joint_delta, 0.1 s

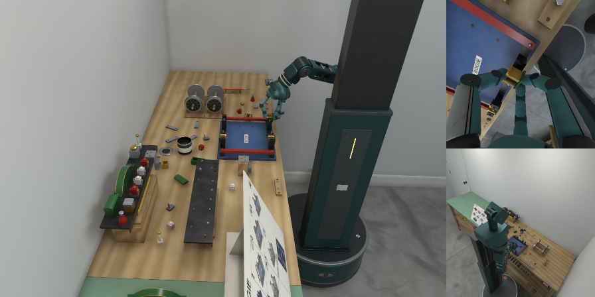R joints -116 -7 118 -19 -68 -151, -37 316 87, -5 10 -99, -3 -99 -10, 18, tips 0 -33 152, 8 5 149, -8 4 151. Torso joints 819. Base. Camera -1366 502 854, 81 2 -58, 3 -100 1

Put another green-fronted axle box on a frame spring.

R507498472501524504486t500507498i498499499m506497497 B500500500
